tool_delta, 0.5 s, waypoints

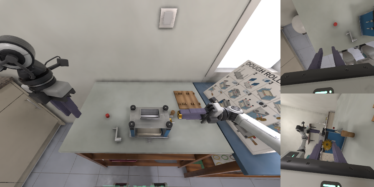R 213 426 261, -100 5 1, 5 100 4, 39. L -290 348 219, 0 100 0, 98 0 -19, 37. Base. Head 0 46. Camera 525, 0 72 70, 100 0 0

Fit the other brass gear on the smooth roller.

R498510506506500505462 L500500500 B500500500 E499500
